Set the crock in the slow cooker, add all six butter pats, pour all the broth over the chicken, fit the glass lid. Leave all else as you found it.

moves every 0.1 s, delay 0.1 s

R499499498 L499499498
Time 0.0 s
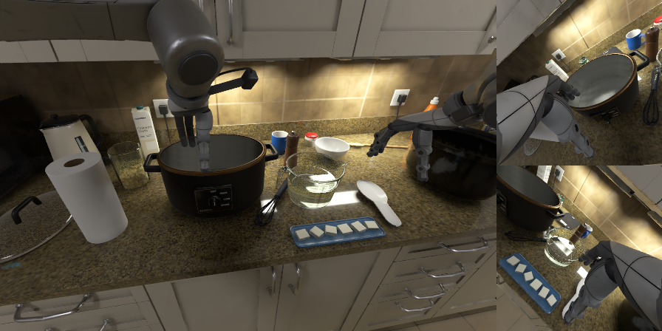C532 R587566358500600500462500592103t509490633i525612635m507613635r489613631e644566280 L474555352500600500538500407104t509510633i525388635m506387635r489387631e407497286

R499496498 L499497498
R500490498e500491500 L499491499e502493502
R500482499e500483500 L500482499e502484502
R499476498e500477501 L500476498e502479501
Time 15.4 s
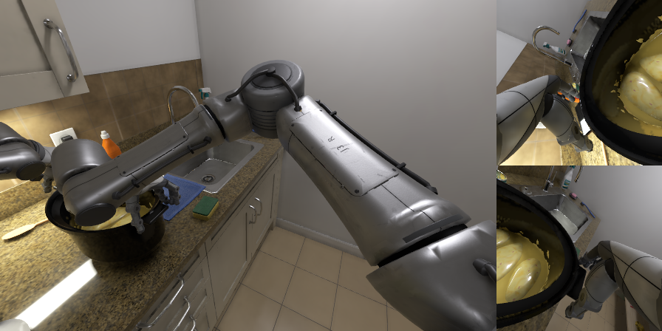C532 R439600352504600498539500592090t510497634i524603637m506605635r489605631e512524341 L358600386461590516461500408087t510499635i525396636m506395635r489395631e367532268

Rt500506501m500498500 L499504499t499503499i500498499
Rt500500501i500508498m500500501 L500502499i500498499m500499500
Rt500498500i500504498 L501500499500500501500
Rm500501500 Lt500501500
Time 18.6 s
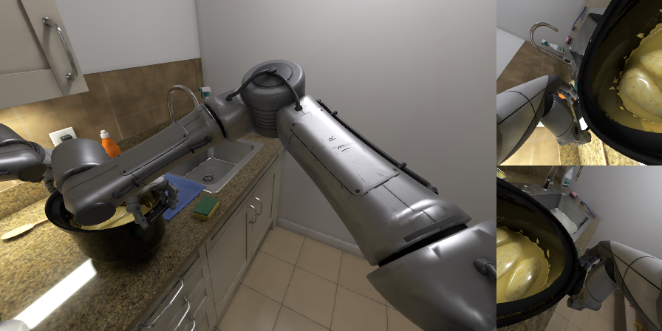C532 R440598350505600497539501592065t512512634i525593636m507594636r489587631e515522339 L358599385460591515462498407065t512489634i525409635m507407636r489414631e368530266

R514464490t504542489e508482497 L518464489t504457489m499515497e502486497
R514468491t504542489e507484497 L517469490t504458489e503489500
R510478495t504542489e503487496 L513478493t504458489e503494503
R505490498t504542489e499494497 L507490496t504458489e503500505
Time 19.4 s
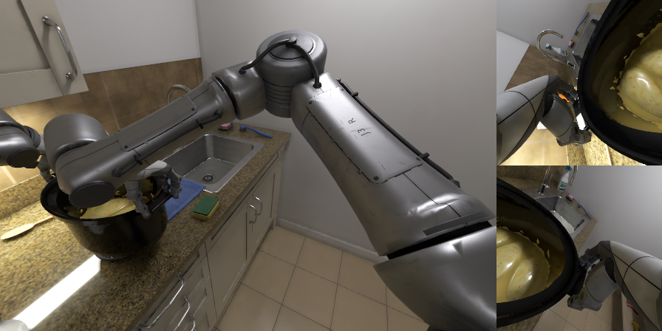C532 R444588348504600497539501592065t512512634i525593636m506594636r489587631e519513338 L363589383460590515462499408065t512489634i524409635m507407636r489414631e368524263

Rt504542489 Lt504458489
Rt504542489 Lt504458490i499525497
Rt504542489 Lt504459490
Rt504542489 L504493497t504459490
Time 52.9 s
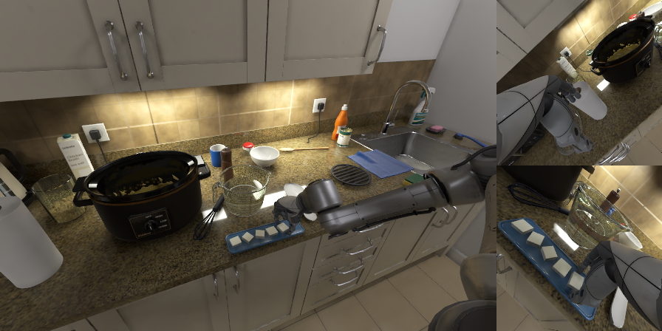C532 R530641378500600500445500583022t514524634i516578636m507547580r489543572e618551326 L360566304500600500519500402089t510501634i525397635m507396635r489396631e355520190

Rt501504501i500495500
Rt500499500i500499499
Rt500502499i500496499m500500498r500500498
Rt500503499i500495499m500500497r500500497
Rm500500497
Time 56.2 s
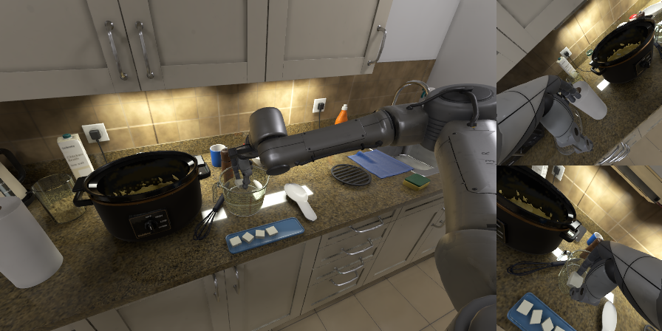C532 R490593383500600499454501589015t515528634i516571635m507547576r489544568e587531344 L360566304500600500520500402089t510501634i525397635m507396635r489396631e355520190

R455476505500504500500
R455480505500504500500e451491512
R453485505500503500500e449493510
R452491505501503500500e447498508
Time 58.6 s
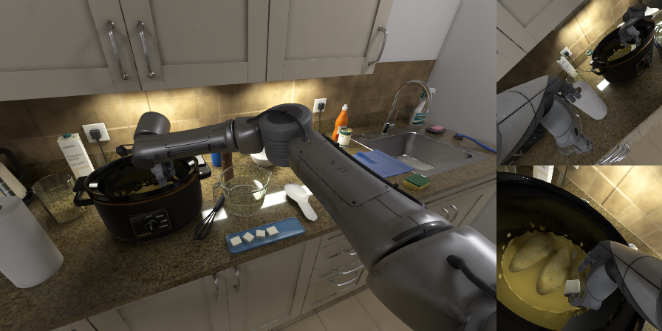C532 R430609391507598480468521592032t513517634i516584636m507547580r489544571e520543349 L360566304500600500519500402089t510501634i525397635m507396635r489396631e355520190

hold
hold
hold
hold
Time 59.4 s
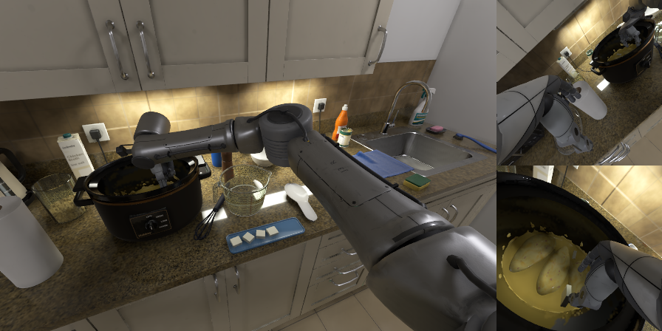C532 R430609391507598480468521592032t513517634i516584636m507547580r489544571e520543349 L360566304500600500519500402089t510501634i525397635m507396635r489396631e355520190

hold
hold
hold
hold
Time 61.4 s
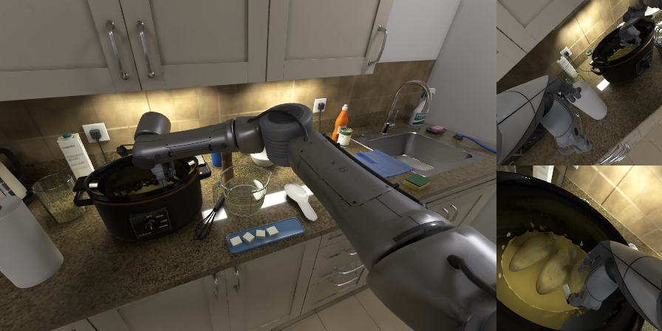C532 R430609391507598480468521592032t513517634i516584636m507547580r489544571e521543349 L360566304500600500519500402089t510501634i525397635m507396635r489396631e355520190

hold
hold
hold
hold
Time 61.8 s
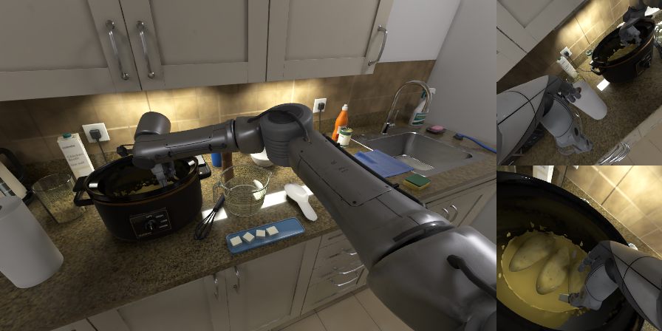C532 R430609391507598480468521592032t513517634i516584636m507547580r489544571e521543349 L360566304500600500519500402089t510501634i525397635m507396635r489396631e355520190

hold
hold
hold
hold
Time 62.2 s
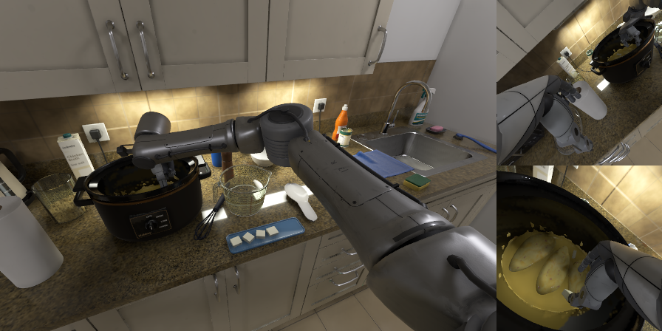C532 R430609391507598480468521592032t513517634i516584636m507547580r489544571e521543349 L360566304500600500519500402089t510501634i525397635m507396635r489396631e355520190

hold
hold
hold
hold
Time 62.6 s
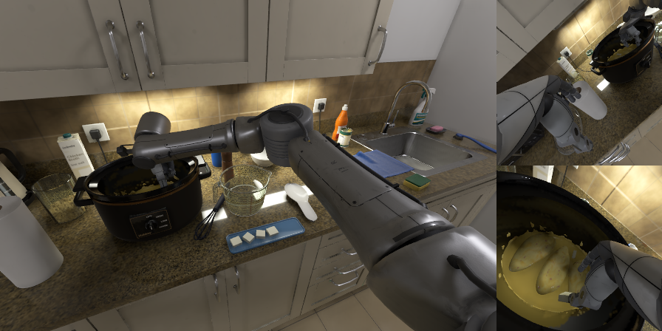C532 R430609391507598480468521592032t513517634i516584636m507547580r489544571e521543349 L360566304500600500519500402089t510501634i525397635m507396635r489396631e355520190

hold
hold
hold
hold
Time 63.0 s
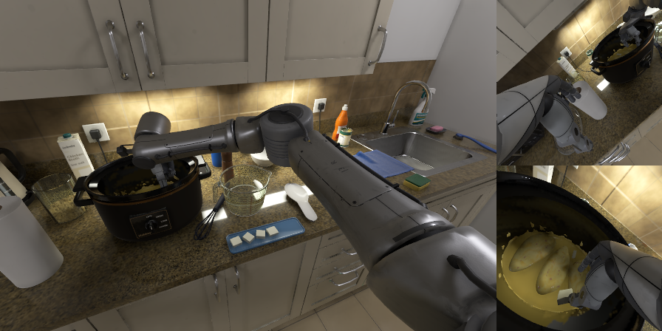C532 R430609391507598480468521592032t513517634i516584636m507547580r489544571e521543349 L360566304500600500519500402089t510501634i525397635m507396635r489396631e355520190

hold
hold
hold
hold
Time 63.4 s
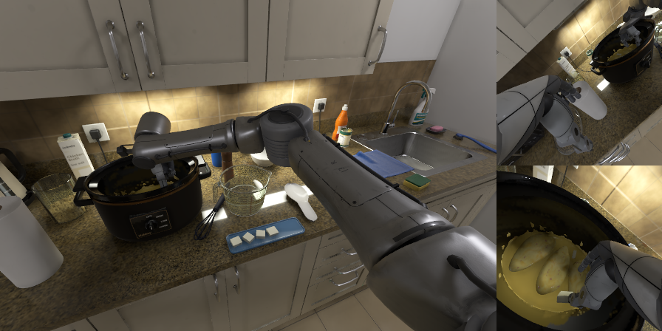C532 R430609391507598480468521592032t513517634i516584636m507547580r489544571e521543349 L360566304500600500519500402089t510501634i525397635m507396635r489396631e355520190

hold
hold
hold
hold
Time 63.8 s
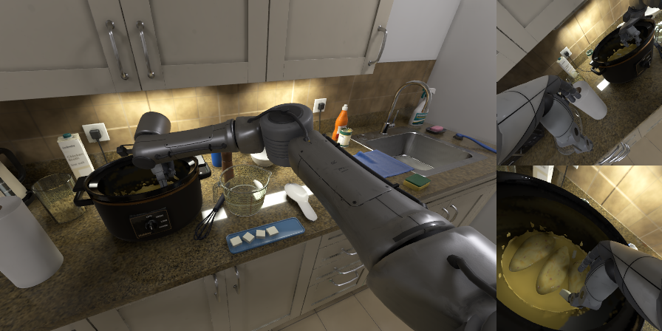C532 R430609391507598480468521592032t513517634i516584636m507547580r489544571e521543349 L360566304500600500519500402089t510501634i525397635m507396635r489396631e355520190

hold
hold
hold
hold
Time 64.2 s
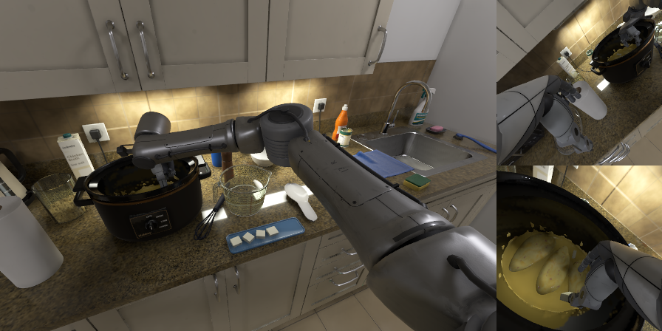C532 R430609391507598480468521592032t513517634i516584636m507547580r489544571e521543349 L360566304500600500519500402089t510501634i525397635m507396635r489396631e355520190

hold
hold
hold
hold
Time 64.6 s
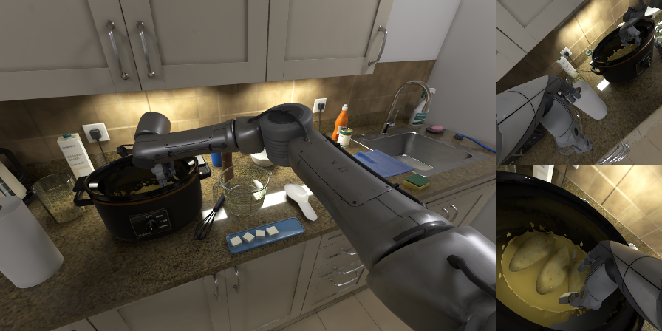C532 R430609391507598480468521592032t513517634i516584636m507547580r489544571e521543349 L360566304500600500519500402089t510501634i525397635m507396635r489396631e355520190

hold
hold
hold
hold
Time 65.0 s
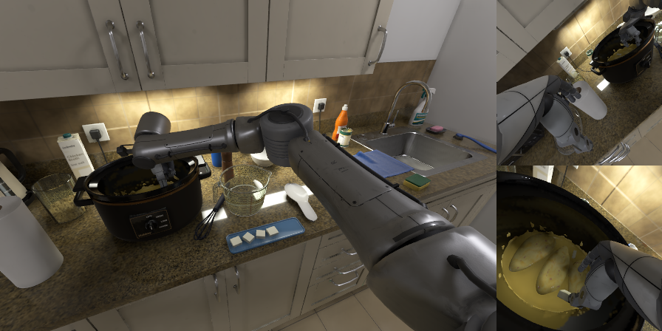C532 R430609391507598480468521592032t513517634i516584636m507547580r489544571e521543349 L360566304500600500519500402089t510501634i525397635m507396635r489396631e355520190

hold
hold
hold
hold
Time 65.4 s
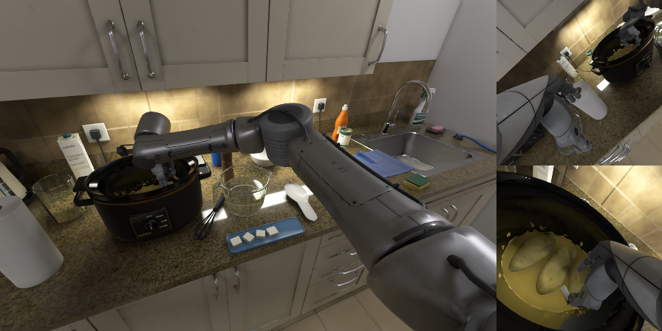C532 R430609391507598480468521592032t513517634i516584636m507547580r489544571e521543349 L360566304500600500519500402089t510501634i525397635m507396635r489396631e355520190

hold
hold
hold
hold
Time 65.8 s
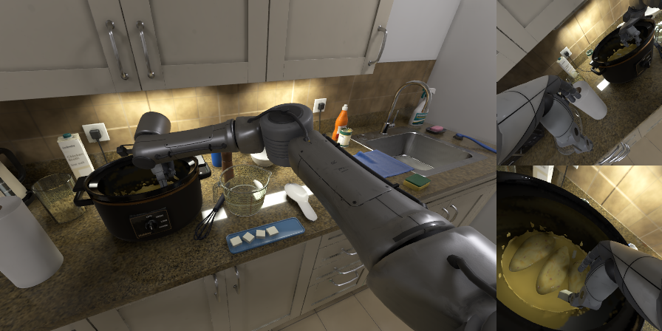C532 R430609391507598480468521592032t513517634i516584636m507547580r489544571e521543349 L360566304500600500519500402089t510501634i525397635m507396635r489396631e355520190

hold
hold
hold
hold
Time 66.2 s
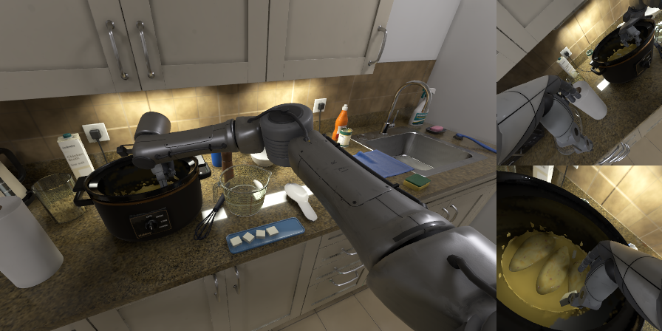C532 R430609391507598480468521592032t513517634i516584636m507547580r489544571e521543349 L360566304500600500519500402089t510501634i525397635m507396635r489396631e355520190

hold
hold
hold
hold
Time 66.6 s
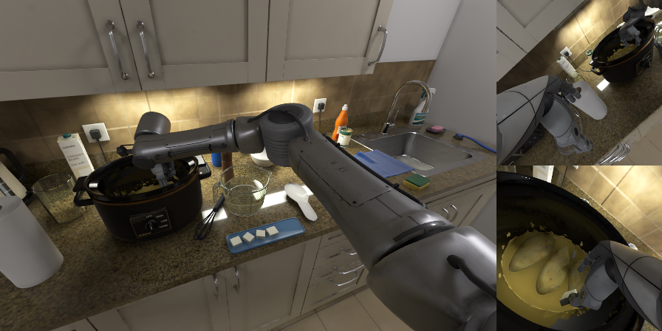C532 R430609391507598480468521592032t513517634i516584636m507547580r489544571e521543349 L360566304500600500519500402089t510501634i525397635m507396635r489396631e355520190

hold
hold
hold
hold
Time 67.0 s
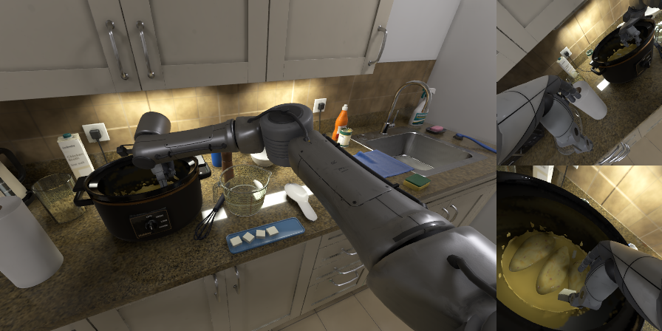C532 R430609391507598480468521592032t513517634i516584636m507547580r489544571e521543349 L360566304500600500519500402089t510501634i525397635m507396635r489396631e355520190

hold
hold
hold
hold
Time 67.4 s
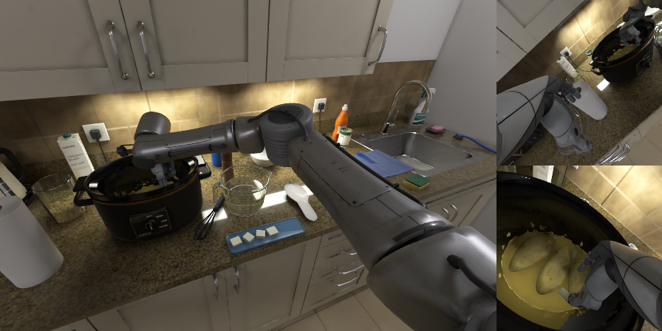C532 R430609391507598480468521592032t513517634i516584636m507547580r489544571e521543349 L360566304500600500519500402089t510501634i525397635m507396635r489396631e355520190

hold
hold
hold
hold
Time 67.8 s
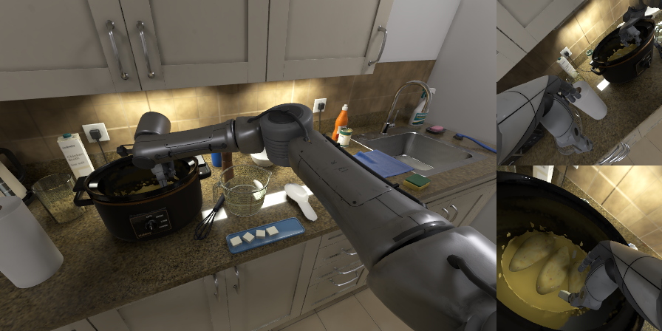C532 R430609391507598480468521592032t513517634i516584636m507547580r489544571e521543349 L360566304500600500519500402089t510501634i525397635m507396635r489396631e355520190

hold
hold
hold
hold
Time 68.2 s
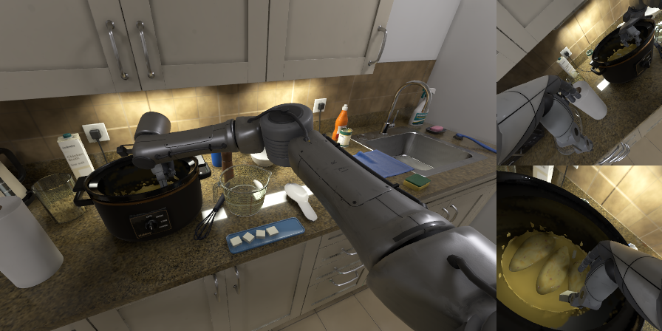C532 R430609391507598480468521592032t513517634i516584636m507547580r489544571e521543349 L360566304500600500519500402089t510501634i525397635m507396635r489396631e355520190

hold
hold
hold
hold
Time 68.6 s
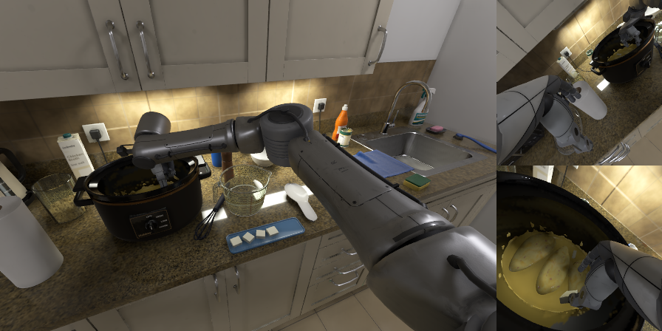C532 R430609391507598480468521592032t513517634i516584636m507547580r489544571e521543349 L360566304500600500519500402089t510501634i525397635m507396635r489396631e355520190

hold
hold
hold
hold
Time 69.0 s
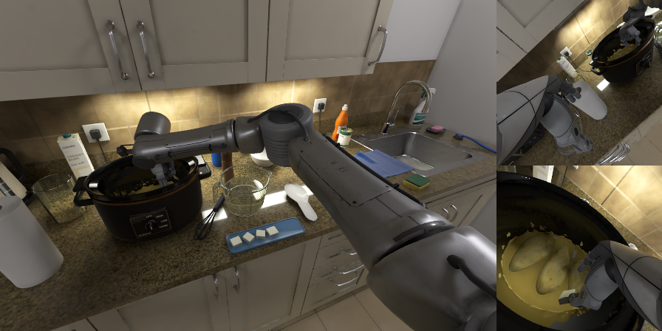C532 R430609391507598480468521592032t513517634i516584636m507547580r489544571e521543349 L360566304500600500519500402089t510501634i525397635m507396635r489396631e355520190

R492502494507500502500
R482504490513500505500
R479506488515499506500
R480507490514499505500
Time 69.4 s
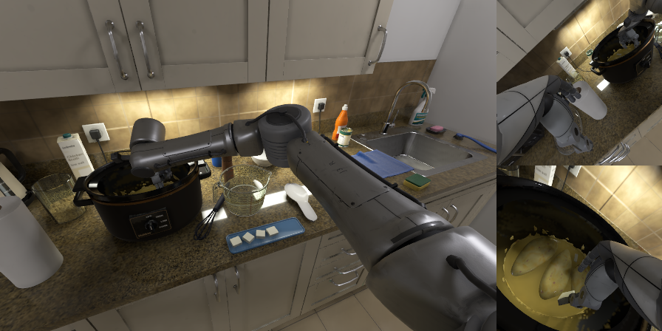C532 R425610389503600492467508594032t513517634i516584636m507547580r489544571e519545348 L360566304500600500519500402089t510501634i525397635m507396635r489396631e355520190

R485511498509500504500
R491514507505500502500
R494516513502500501500
R496517514
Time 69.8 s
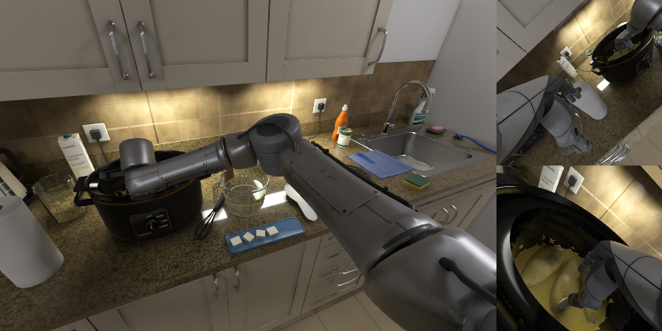C532 R418615391499600505467495594032t513517634i516584636m507547580r489544571e515551347 L360566304500600500520500402089t510501634i525397635m507396635r489396631e355520190

R497515512e488512495
R498512509e490509495
R500505504
R501489500
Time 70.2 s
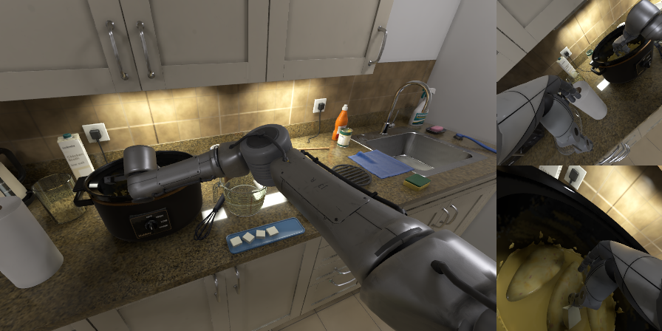C532 R416622396499600504467496594032t513517634i516584636m507547580r489544571e512554345 L360567304500600500519500402089t510501634i525397635m507396635r489396631e356520190

R502427500e502459499
R502374500e502431495
R502403497e498449492
R502464496
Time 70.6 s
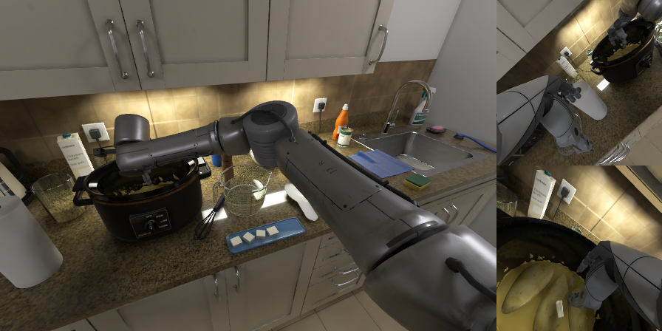C532 R416588396498600505467494594032t513517634i516584636m507547580r489544571e513533344 L360566304500600500519500402089t510501634i525397635m507396635r489396631e355520190

R501495500
hold
hold
hold
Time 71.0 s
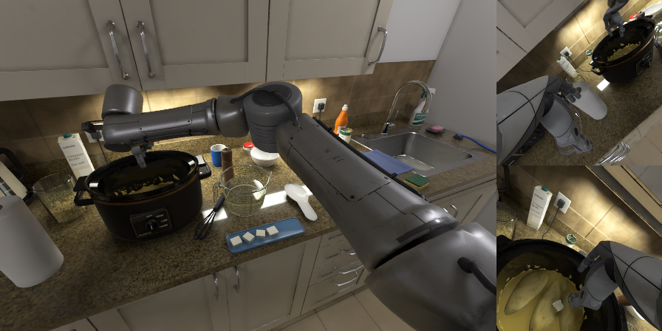C532 R416585396499600504467495594032t513517634i516584636m507547580r489544571e513533344 L360566304500600500519500402089t510501634i525397635m507396635r489396631e356520190

hold
hold
hold
hold
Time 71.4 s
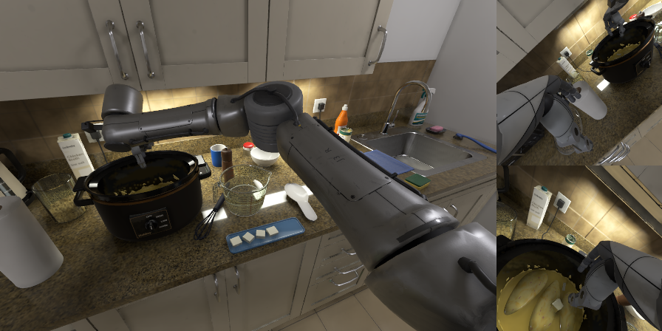C532 R416584396498600505467495594032t513517634i516584636m507547580r489544571e513532344 L360566304500600500520500402089t510501634i525397635m507396635r489396631e355520190

R502499499
hold
hold
hold
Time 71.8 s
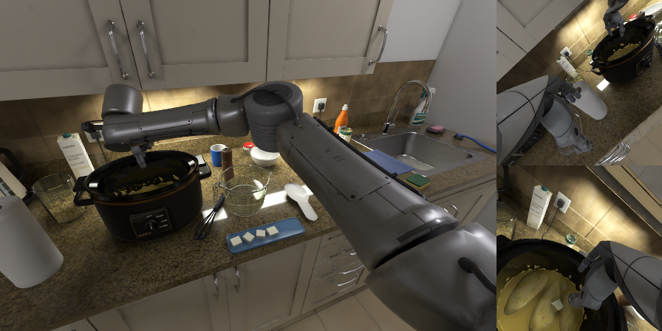C532 R416584396498600504467495594032t513517634i516584636m507547580r489544571e513532344 L360566304500600500519500402089t510501634i525397635m507396635r489396631e355520190

R524498495t501504500i500496499
R545497491m500500499r500500499
R555496490499499500500t501502500i500499500m500500501r500500501
R556496489t500501500i500499500m500500501r500500501e552490509
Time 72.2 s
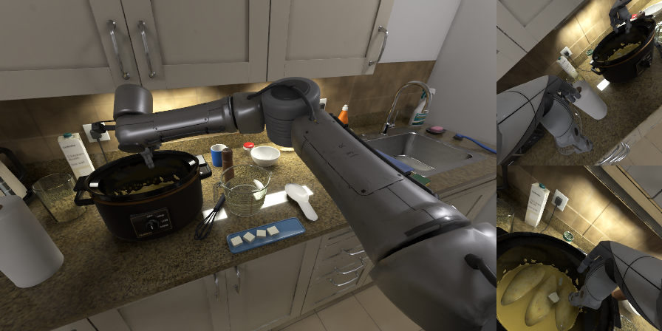C532 R428584393498600505467495594027t514520634i517581635m507547580r489544571e531530349 L360566304500600500519500402089t510501634i525397635m507396635r489396631e356520190

R554497488t500502500i500498500m500500499r500500499
R552498488498499499500t500499500i499500500m499500500r500500499
R552500489498498499500t500502500i500498500m500500499r500500499
R553501489498498499500t500501500i500500501m500500501r500500501e550496497
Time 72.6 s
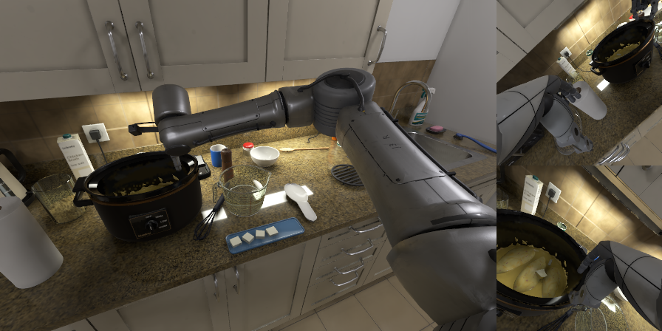C532 R450583389498600504465495594026t514521634i516580635m506547580r489544571e553527351 L360566304500600500519500402089t510501634i525397635m507396635r489396631e355520190

R553504489i500499500e549496494
R552508490498499499500i500501500
R548516490t500499500i500500499
R545523490499498499500
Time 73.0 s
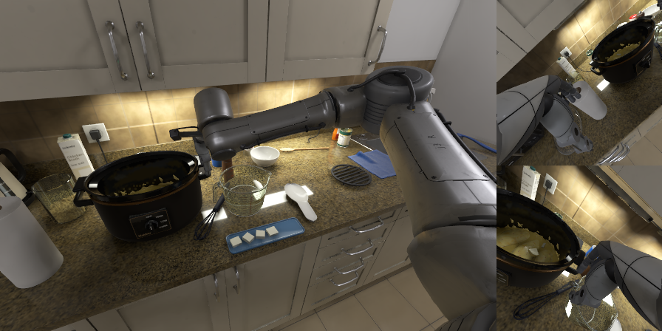C532 R472586384499600503463497593025t514522634i516580635m507547580r489544572e574528347 L360566304500600500519500402089t510501634i525397635m507396635r489396631e355520190

R544528491
R543530491498499500500
R542532491498499500500
R541533491e531513487
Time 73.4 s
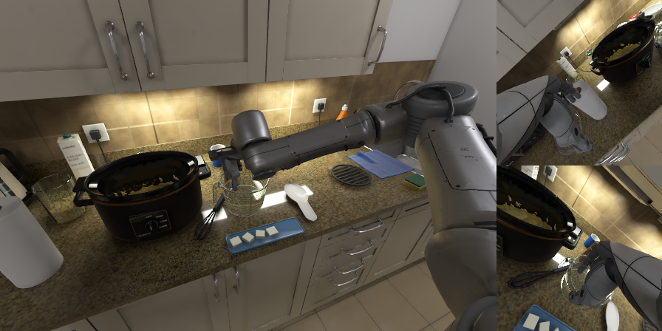C532 R491599380499600502461498592026t514521634i516580635m507547580r489544572e592535342 L360566304500600500519500402089t510501634i525397635m507396635r489396631e355520190

R540533492499499499500
R539534492
R538535492499499500500
R536535492
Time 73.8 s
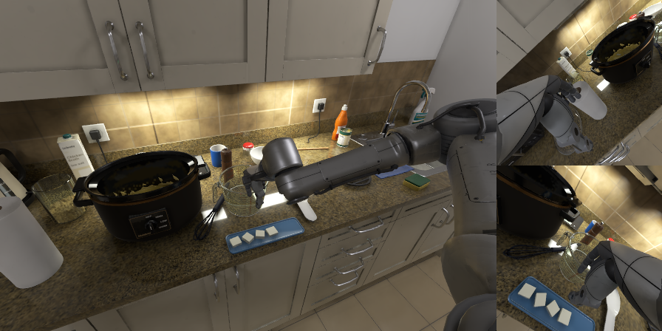C532 R508614377500600501460499592026t514521634i516580635m507547580r489544572e606541335 L360566304500600500519500402089t510501634i525397635m507396635r489396631e355520190

R530534494500499500500
R522532495
R513525497e503511498
R506516498
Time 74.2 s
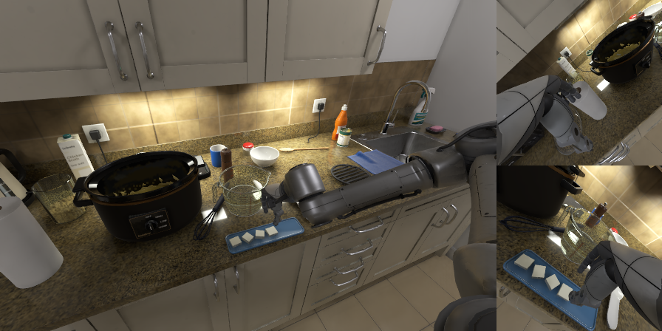C532 R519629375500600500459500591026t514521634i516580635m507547580r489544572e612547331 L359566304500600500519500402089t510501634i525397635m507396635r489396631e354520190

R502507499
hold
hold
hold
hold
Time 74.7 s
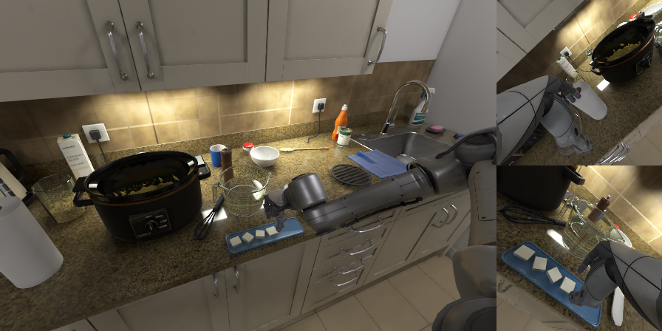C532 R520632375500600500459500591026t514521634i516580635m507547580r489544572e612548331 L360566304500600500520500402089t510501634i525397635m507396635r489396631e355520190

hold
R499500500
hold
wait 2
R500508499t501502500i500499500
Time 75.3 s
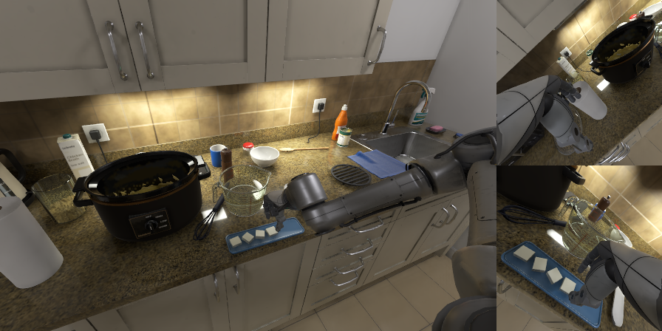C532 R520632375500600500459500591026t514521634i516580635m507547580r489544572e612548331 L360566304500600500519500402089t510501634i525397635m507396635r489396631e355520190

R500517498499499500500t500503500m500500499r500500499
R501518498m500500497r500500498
R501515499t500501500m500501500r500499500
R501511499t500502500i500499500m500500501r500500499
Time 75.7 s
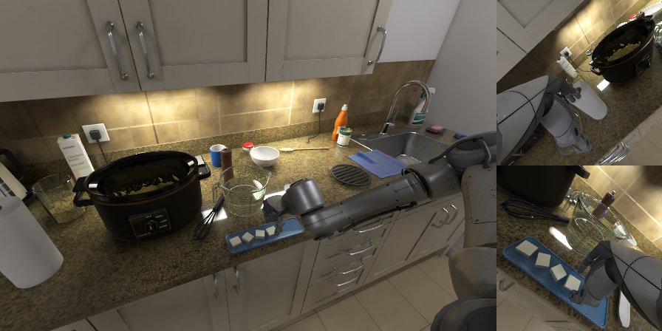C532 R520639374500600499458501591023t514524634i517579635m507547579r489543570e611553332 L360566304500600500519500402089t510501634i525397635m507396635r489396631e355520190

R500506499t500499500i500500501r500500501
R500502499t500502500i500499501
Rt500499500
R501500499t500501500i500498500
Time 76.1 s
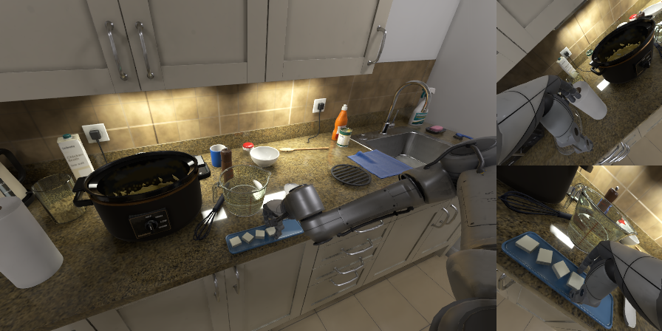C532 R520641375500600499458500591022t514524634i517579636m507547580r489543571e610554333 L360566304500600500519500402089t510501634i525397635m507396635r489396631e355520190

Rt501504500i500495499
Ri500494499
Rt501504500i500495500
Ri499496500
Rt500502500i500498500r500500499
